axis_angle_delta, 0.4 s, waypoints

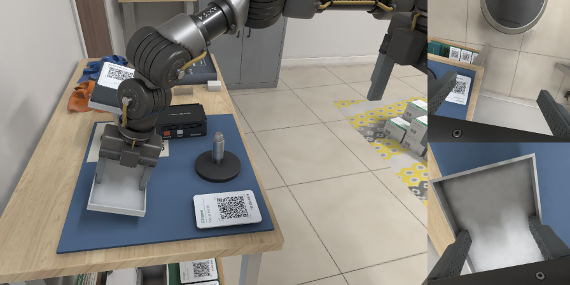R 739 -245 81, 34 -1 -94, -94 4 -34, 78. L 313 -53 323, 0 0 -100, 0 100 0, 110. Base. Camera 641 269 546, -15 -79 -60, -98 18 2

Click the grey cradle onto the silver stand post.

right position: 0.0 0.0 0.5; rotation: -0.93 0.35 -0.09 0.5; gripper: 8.7
left position: 0.0 0.0 0.0
base: 0.0 0.0 0.0
